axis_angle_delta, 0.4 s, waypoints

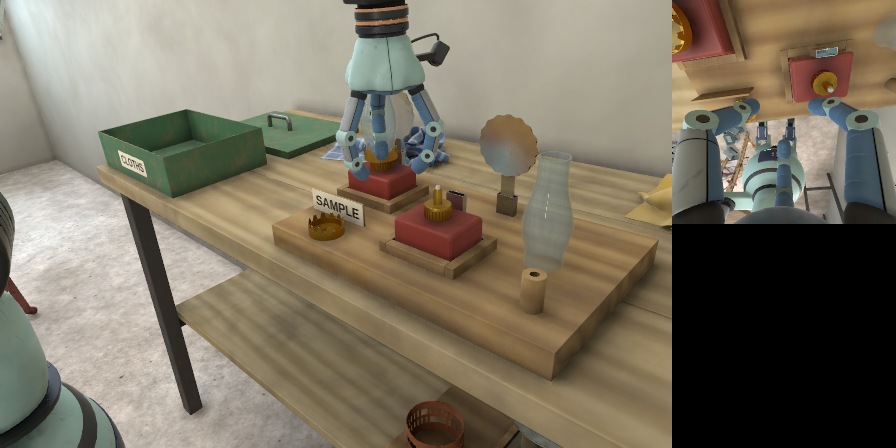R 427 -44 154, 0 0 -100, -48 -88 0, 62, tips 0 -39 147, 34 19 146, -34 20 147. Base. Camera 47 -516 370, 48 76 -44, 82 -56 -8

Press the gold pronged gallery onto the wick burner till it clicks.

position: -3.0 4.5 -2.0; rotation: 0.01 0.00 1.00 51.0; gripper: 6.3; thumb: 0.0 0.0 0.0; index: 0.0 0.0 0.0; middle: -0.1 0.1 0.0
base: 0.0 0.1 0.0
